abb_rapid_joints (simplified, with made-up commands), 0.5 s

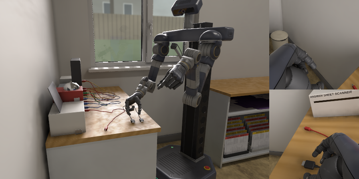R joints 10 19 -52 91 -9 -50 90, 534 73 805, 27 68 -68, 93 -38 0, 24, tips 15 20 125, 15 74 125, 6 43 74, -10 40 66, -22 39 59. L joints -1 27 20 122 4 -91 47, 526 266 995, 56 -47 -68, -65 -76 -1, 18, tips 15 -24 124, 15 -71 125, 6 -43 74, -10 -40 66, -21 -39 60. Torso joints 521. Base. Camera 1094 873 1175, -56 -80 -23, -82 58 0
T_ROB_R: MoveAbsJ [9.7,19.3,-52.5,90.5,-9.1,-49.9,90.1], v10, fine, tool0;
T_ROB_R: g_MoveTo 23.6;
T_ROB_R: Set_thumb [15.3,19.9,124.7];
T_ROB_R: Set_index [15.1,73.9,125.2];
T_ROB_R: Set_middle [6.4,43.2,74.2];
T_ROB_R: Set_ring [-9.7,40.0,66.3];
T_ROB_R: Set_little [-21.6,39.3,59.5];
T_ROB_L: MoveAbsJ [-0.9,27.2,19.9,121.6,4.5,-91.4,46.8], v10, fine, tool0;
T_ROB_L: g_MoveTo 18.4;
T_ROB_L: Set_thumb [15.1,-23.6,124.0];
T_ROB_L: Set_index [14.9,-70.6,125.2];
T_ROB_L: Set_middle [6.4,-43.4,74.2];
T_ROB_L: Set_ring [-9.6,-40.1,65.9];
T_ROB_L: Set_little [-21.0,-39.4,59.8];
Set_torso [521.1];
Set_base [0.0,0.0,0.0];

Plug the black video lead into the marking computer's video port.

T_ROB_R: MoveAbsJ [9.0,20.7,-51.9,84.7,-8.4,-45.1,90.6], v60, fine, tool0;
T_ROB_R: g_MoveTo 11.4;
T_ROB_R: Set_thumb [15.4,29.1,124.7];
T_ROB_R: Set_index [15.2,66.4,125.3];
T_ROB_R: Set_middle [6.3,43.2,73.6];
T_ROB_R: Set_ring [-10.4,40.8,65.7];
T_ROB_R: Set_little [-21.5,39.3,59.5];
T_ROB_L: g_MoveTo 18.6;
T_ROB_L: Set_thumb [15.0,-23.6,124.0];
T_ROB_L: Set_index [14.8,-70.9,124.9];
T_ROB_L: Set_middle [6.4,-43.5,74.5];
T_ROB_L: Set_ring [-9.7,-40.4,65.2];
T_ROB_L: Set_little [-20.8,-39.4,60.0];
